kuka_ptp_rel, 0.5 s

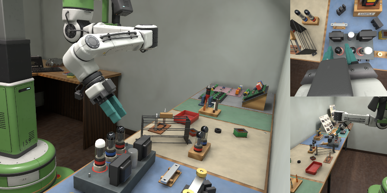R joints 9 91 96 105 -52 -100 -112, 691 -385 178, 65 0 -76, -1 -100 0, 40. Torso joints 424. Base. Camera 939 -1058 452, -23 93 -27, 96 25 7

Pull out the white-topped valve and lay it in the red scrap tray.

PTP_REL {A1 17.60, A2 -0.30, A3 6.56, A4 -6.35, A5 12.85, A6 -4.10, A7 -3.73}
SET_torso({t1 1.2})
